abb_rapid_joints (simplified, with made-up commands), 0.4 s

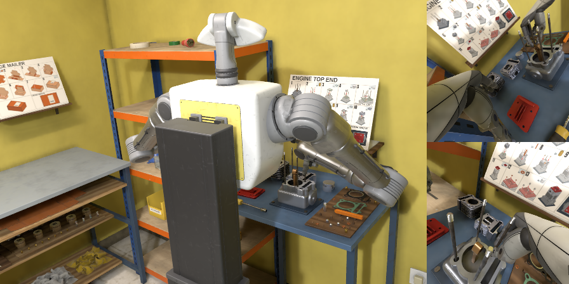R joints 37 29 -59 115 20 -73 70, 567 16 141, -6 27 -96, 97 23 0, 0, tips 17 41 135, 17 63 135, 7 47 72, -11 45 63. L joints 7 55 -21 135 40 -72 27, 505 297 181, 0 0 -100, -91 41 0, 104, tips 9 10 133, 25 -112 135, 6 -113 135, -11 -113 131. Torso joints 882. Base. Camera -872 -707 817, 73 61 -31, 62 -78 -8
T_ROB_R: MoveAbsJ [36.8,28.9,-59.4,114.8,19.6,-72.9,70.5], v10, fine, tool0;
T_ROB_R: g_MoveTo 0.0;
T_ROB_R: Set_thumb [16.9,40.9,134.5];
T_ROB_R: Set_index [17.3,62.6,135.0];
T_ROB_R: Set_middle [7.0,47.5,72.1];
T_ROB_R: Set_ring [-10.5,44.9,63.2];
T_ROB_L: MoveAbsJ [7.1,55.2,-21.2,134.8,40.0,-72.3,27.3], v10, fine, tool0;
T_ROB_L: g_MoveTo 103.7;
T_ROB_L: Set_thumb [8.8,10.0,133.1];
T_ROB_L: Set_index [24.9,-112.4,134.9];
T_ROB_L: Set_middle [6.5,-112.7,135.3];
T_ROB_L: Set_ring [-11.4,-113.2,131.3];
Set_torso [881.6];
Set_base [0.0,0.0,0.0];

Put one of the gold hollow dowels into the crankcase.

T_ROB_R: MoveAbsJ [34.6,28.0,-60.5,111.4,16.9,-69.2,69.8], v80, fine, tool0;
T_ROB_R: g_MoveTo 0.6;
T_ROB_R: Set_thumb [17.3,46.6,132.9];
T_ROB_R: Set_index [17.7,57.9,133.6];
T_ROB_R: Set_middle [6.9,47.4,72.8];
T_ROB_L: Set_thumb [8.8,9.9,133.1];
T_ROB_L: Set_index [24.9,-112.5,134.8];
T_ROB_L: Set_middle [6.5,-112.5,135.3];
Set_base [-0.1,0.0,0.0];
